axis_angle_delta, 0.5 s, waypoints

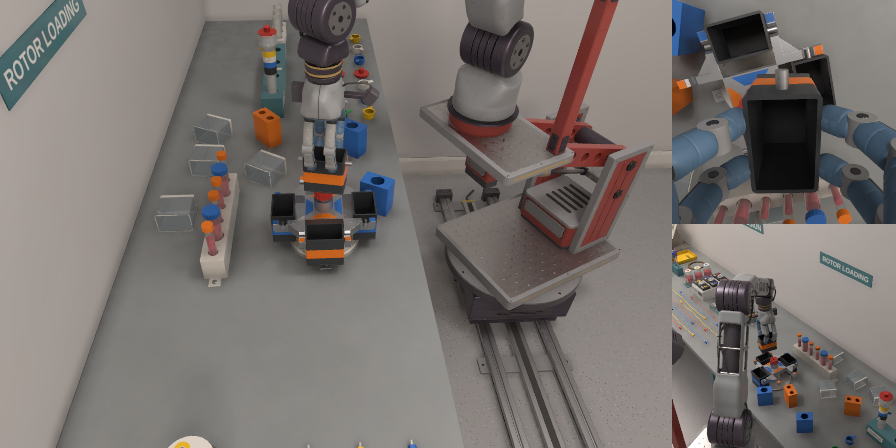R 818 166 243, 0 1 -100, 61 79 1, 42, tips 18 -29 146, 18 29 146, -18 29 146, -18 -29 146. Base. Camera 1157 858 785, -34 -65 -68, -89 46 0

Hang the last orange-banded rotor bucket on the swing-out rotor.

position: -4.1 -9.6 -3.1; rotation: -0.02 0.01 1.00 10.9; gripper: 2.7; thumb: 0.0 1.6 -0.5; index: 0.0 -2.3 -0.8; middle: 0.0 -2.3 -0.8; ring: 0.0 2.3 -0.7
